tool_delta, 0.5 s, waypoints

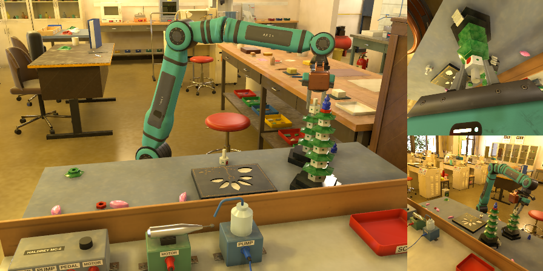R 411 399 1289, -9 97 -25, 95 0 -32, 36. Camera 619, 0 37 93, 100 0 0

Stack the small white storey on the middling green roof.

R503500512500500501490
